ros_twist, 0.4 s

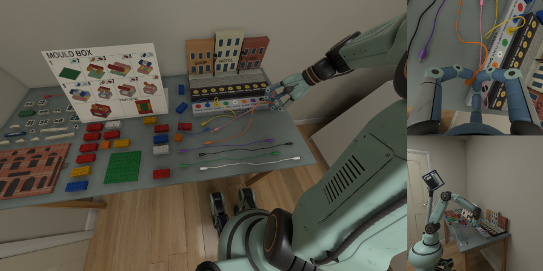R 417 -116 125, 15 47 -87, 99 -3 15, 5, tips 0 -13 131, 6 7 130, -6 8 130. Base. Camera 51 202 552, 49 -6 -87, -12 -99 0

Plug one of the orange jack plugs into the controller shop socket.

twist: {linear: {x: 0.151, y: 0.168, z: 0.016}, angular: {x: 0.83, y: -0.24, z: -0.06}}
gripper: {position: 0.000}
thumb: {thumb_x: 0.000, thumb_y: 0.000, thumb_z: 0.000}
index: {index_x: -0.001, index_y: -0.004, index_z: -0.002}
middle: {middle_x: -0.002, middle_y: -0.003, middle_z: 0.000}
cmd_vel: {linear: {x: 0.000, y: 0.000}, angular: {z: 0.000}}
